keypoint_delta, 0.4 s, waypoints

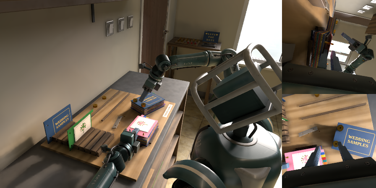R 33 495 912, -38 92 14, 34 0 94, 53. L 2 561 708, 34 10 94, 4 -99 9, 11. Base. Camera 625, 2 47 88, 100 -4 0

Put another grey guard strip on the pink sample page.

R416532471514511429531511543 L492498480500500500500500500 B500500500
